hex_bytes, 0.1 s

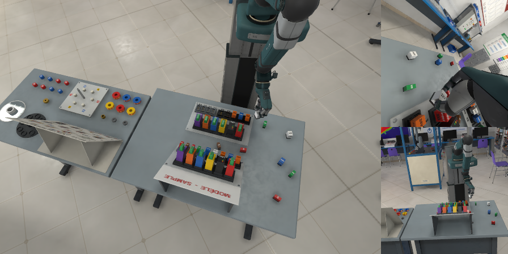R 293 915 621, -19 98 -5, 24 0 -97, 12, tips 15 28 124, 16 64 125, 7 45 63. Base. Camera 1044, -4 86 52, 100 5 0

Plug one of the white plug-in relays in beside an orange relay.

6D074F86F829823937FFF800800800800800800800800800800800800
